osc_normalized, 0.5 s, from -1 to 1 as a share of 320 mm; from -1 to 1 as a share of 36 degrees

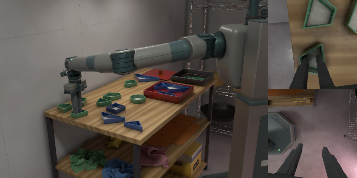R 421 -318 228, 0 0 -100, 55 -84 0, 52. L 220 854 24, -1 0 -100, 76 -65 0, 20. Base. Camera -1235 878 637, 92 -21 -33, -22 -97 -1

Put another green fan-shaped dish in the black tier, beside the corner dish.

[0.000, 0.000, 0.000, 0.000, 0.000, 0.000, 0.18, 0.000, 0.001, 0.026, -0.003, 0.003, 0.001, 0.34, 0.000, 0.000, 0.000]
